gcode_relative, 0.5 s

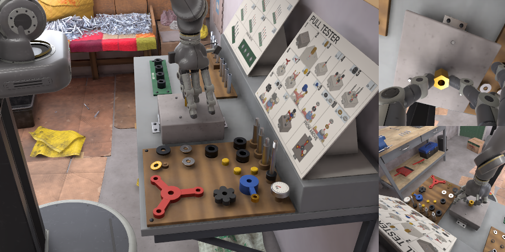R 507 -53 100, -1 -2 -100, 14 -99 2, 21, tips 0 -24 176, 30 94 176, 0 20 178, -30 102 174. Camera 220 -1124 716, 22 81 -55, 97 -26 0

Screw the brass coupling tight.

G91 G1 X-1.1 Y0.0 Z-0.5 A-0.2 B0.1 C-59.7 S6.0
